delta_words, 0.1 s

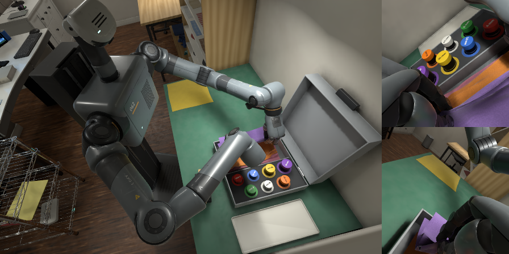R 77 753 416, -3 99 13, -21 -14 97, 0, tips 17 44 121, 24 57 124, 6 54 123, -14 43 57. L 240 753 454, -4 99 14, -23 -15 96, 0, tips 17 -43 121, 24 -56 125, 6 -53 123, -14 -43 56. Base. Camera 1599, -11 80 59, 99 13 0

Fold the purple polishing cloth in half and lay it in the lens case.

R right 2 down 7 near 10 tipaway 1t504525487i499484493m500489495r500500500 L right 2 down 6 near 10 tipaway 1t504476488i499518493m500511494r500500500
